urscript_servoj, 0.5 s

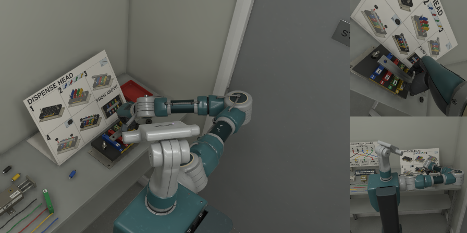R joints 62 92 -74 124 48 -59 46, 449 -385 118, -2 -21 -98, 100 -7 0, 10, tips 15 28 124, 15 61 125, 7 45 63, -10 43 56, -22 42 51. Torso joints 723. Base. Camera -190 478 1331, 31 -61 -73, -82 -56 12
servoj([1.0895, 1.5977, -1.2980, 2.1699, 0.8443, -1.0368, 0.8046])
rq_move(229)
set_thumb([0.015, 0.028, 0.124])
set_index([0.015, 0.061, 0.125])
set_middle([0.007, 0.045, 0.063])
set_ring([-0.010, 0.043, 0.056])
set_little([-0.022, 0.042, 0.051])
set_torso([0.723])
set_base([0.000, 0.000, 0.0000])

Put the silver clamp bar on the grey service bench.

servoj([1.1518, 1.7194, -1.3548, 1.8880, 1.1073, -0.8206, 0.4021])
rq_move(255)
set_thumb([0.017, 0.048, 0.118])
set_index([0.019, 0.043, 0.118])
set_middle([0.007, 0.044, 0.063])
set_little([-0.021, 0.042, 0.051])
set_base([0.000, 0.000, 0.0002])
